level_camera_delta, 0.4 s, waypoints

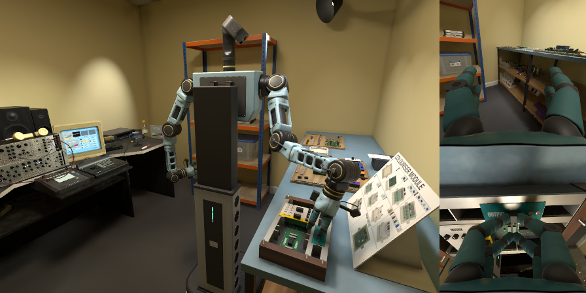R 311 479 638, -25 96 9, -49 -4 -87, 5, tips 18 -9 130, 19 12 130, -19 6 130, -19 -4 130. L -119 554 1406, 85 -10 51, 51 -4 -86, 112, tips 19 66 131, 19 -66 131, -19 -66 131, -19 66 131. Base. Camera 1401, -1 28 96, 100 2 0

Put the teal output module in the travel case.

R500499500500500500510t500494500i500505500m500506501r500494501 L500500500500500500500 B500500500
